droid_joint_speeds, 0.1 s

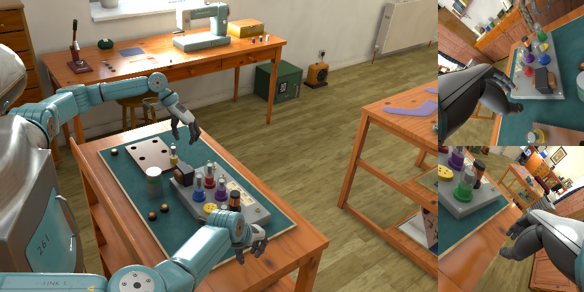R joints 79 2 -92 57 -115 47 -153, 581 60 104, 0 0 -100, 81 58 0, 32, tips 15 23 125, 21 70 126, 4 70 126. L joints 0 75 12 86 95 -68 -36, 415 535 177, 0 0 -100, -90 45 0, 40, tips 15 -19 125, 21 -75 126, 4 -74 125. Torso joints 472. Base. Camera 419 -603 915, 9 82 -56, 100 -9 3

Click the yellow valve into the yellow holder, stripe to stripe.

[0.00, 0.00, 0.00, 0.00, 0.00, 0.00, 0.00, 0.66, 0.000, 0.000, 0.000, 0.000, 0.000, 0.000, 0.000, 0.000, 0.000, 0.70, -0.05, -0.47, -1.19, 0.43, -0.87, -1.88, 0.58, 0.000, 0.000, 0.000, 0.000, 0.000, 0.000, 0.000, 0.000, 0.000, 0.000, 0.000, 0.000, 0.00]
